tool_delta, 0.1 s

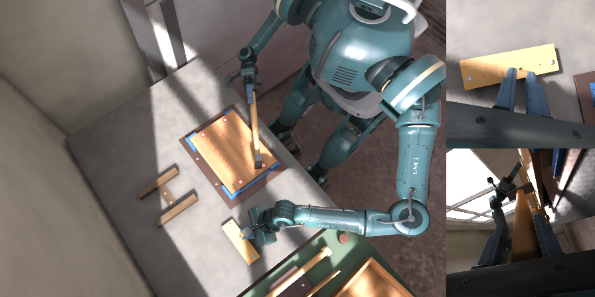R 49 1112 645, 4 1 -100, 18 98 2, 37. L 16 1132 182, -50 86 -11, -22 0 98, 14. Base. Camera 1185, -5 92 39, 100 5 0

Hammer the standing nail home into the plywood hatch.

R500499501501500500507 L500500500
